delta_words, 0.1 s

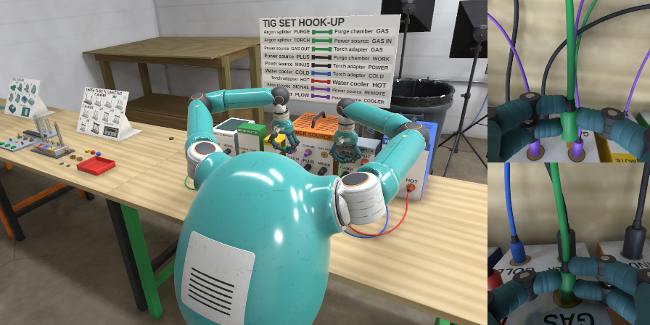R 357 640 1240, 5 99 11, -85 -1 53, 7, tips 0 -14 130, 12 8 131, -12 11 131. L 120 587 1262, 6 99 11, -85 0 53, 7, tips 0 14 128, 12 -9 130, -12 -11 130. Base. Camera 762, -3 44 90, 100 7 0

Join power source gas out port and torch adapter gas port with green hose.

R left 1 tipaway 0 open 11t500492500i500513499m500510499 L right 0 close 7t500484490i500513493m500515492 B500500500
